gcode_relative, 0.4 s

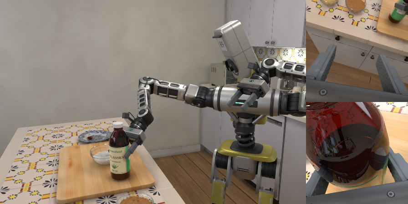R 540 -408 126, 85 -13 -52, -16 -99 -1, 79. L 349 14 321, 62 -46 -63, -62 -78 -4, 65. Camera 1367 199 568, -86 -46 -22, -47 88 -2

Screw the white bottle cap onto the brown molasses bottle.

T1 G91 G1 X0.0 Y0.0 Z0.0 A0.0 B0.0 C0.0 S69.0
T2 G91 G1 X1.0 Y0.1 Z-0.3
